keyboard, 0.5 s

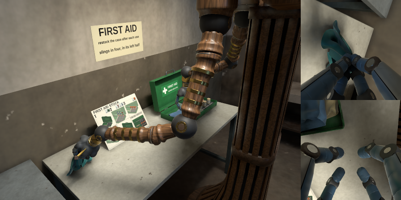R 233 680 1388, 0 100 0, -12 0 -99, 45, tips 0 -32 179, 32 0 179, 0 32 179, -32 0 179. L -452 738 961, -66 68 31, -73 -48 -49, 0, tips 0 9 181, 9 0 183, 1 -10 184, -10 1 183. Base. Camera 1678, -2 40 92, 100 5 0

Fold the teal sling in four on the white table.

L> d4 r17 l1
